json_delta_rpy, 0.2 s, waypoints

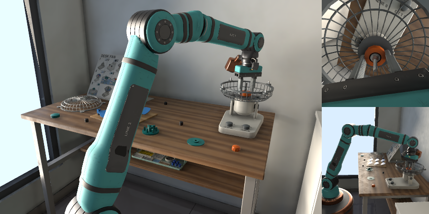R 639 -527 153, 0 0 -100, -33 94 0, 47. Base. Camera -497 -293 441, 94 14 -32, 14 -99 0

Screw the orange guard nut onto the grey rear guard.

{"arm": {"position": {"x": -0.3, "y": 0.3, "z": -1.1}, "rotation": {"roll": -0.4, "pitch": 0.3, "yaw": -61.1}, "grip": 0.34}, "base": {"forward": -0.4, "left": 0.1, "turn_left": 0.0}}
